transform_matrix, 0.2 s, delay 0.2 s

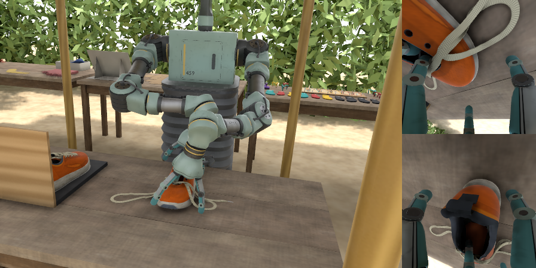R 405 -15 47, 2 -29 -96, 52 82 -24, 142, tips 0 -82 146, 71 41 147, -72 42 146. L 592 7 41, -1 -29 -96, 19 94 -29, 142, tips 0 82 147, 72 -41 147, -71 -41 146. Base. Camera 1448 172 535, -94 -11 -32, -13 99 5
right matrix: -0.855 0.519 0.021 0.405 0.491 0.820 -0.294 -0.015 -0.170 -0.241 -0.955 0.047; gripper: 0.142; thumb: 0.000 -0.082 0.146; index: 0.071 0.041 0.147; middle: -0.072 0.042 0.146
left matrix: -0.982 0.189 -0.009 0.592 0.184 0.939 -0.292 0.007 -0.047 -0.288 -0.956 0.041; gripper: 0.142; thumb: 0.000 0.082 0.147; index: 0.072 -0.041 0.147; middle: -0.071 -0.041 0.146
base: 0.000 0.000 0.000

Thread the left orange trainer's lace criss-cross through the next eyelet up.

right matrix: -0.855 0.519 0.015 0.409 0.492 0.819 -0.295 -0.017 -0.165 -0.245 -0.955 0.047; thumb: 0.000 -0.083 0.146; middle: -0.070 0.040 0.147
left matrix: -0.982 0.189 -0.009 0.588 0.183 0.939 -0.292 0.007 -0.047 -0.288 -0.956 0.040; thumb: 0.000 0.083 0.147; index: 0.071 -0.041 0.147
